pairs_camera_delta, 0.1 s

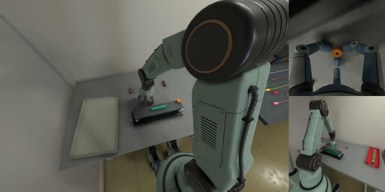R 13 30 687, -1 56 83, -79 -51 34, 34, tips 0 -25 132, 22 12 133, -22 13 133. Base. Head -14 56. Camera 591, 0 -56 -83

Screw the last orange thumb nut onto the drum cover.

position x=+0 y=+0 z=+0 grip=-2 thumb thumb_x=+0 thumb_y=+3 thumb_z=+0 index index_x=-3 index_y=-1 index_z=+0 middle middle_x=+3 middle_y=-2 middle_z=+0 | base forward=+0 left=+0 turn_left=+0.0
